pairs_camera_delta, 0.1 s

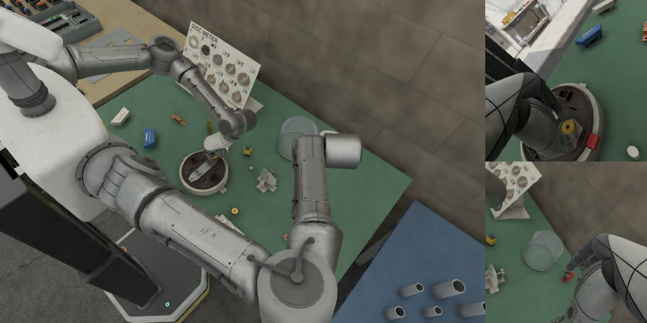R 219 -4 872, -1 54 84, 23 -82 53, 54, tips 11 2 134, 16 99 135, 7 47 80, -11 43 71. L -109 -24 1171, -1 54 84, 99 -13 9, 8, tips 16 -35 133, 16 -69 135, 7 -48 68, -11 -46 60. Base. Camera 1044, 1 -54 -84

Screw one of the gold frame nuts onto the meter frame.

R: position x=+0 y=+0 z=+0 grip=+1 thumb thumb_x=+0 thumb_y=+0 thumb_z=+0 index index_x=+0 index_y=+0 index_z=+0 middle middle_x=+0 middle_y=+0 middle_z=+0 ring ring_x=+0 ring_y=+0 ring_z=-1 | L: position x=+1 y=-1 z=+0 rotation rx=+0.2 ry=+0.0 rz=+0.0 grip=-8 thumb thumb_x=+0 thumb_y=-8 thumb_z=-2 index index_x=+2 index_y=+11 index_z=-3 middle middle_x=+0 middle_y=+0 middle_z=+0 ring ring_x=+0 ring_y=+0 ring_z=+0 | base forward=+0 left=+0 turn_left=+0.0
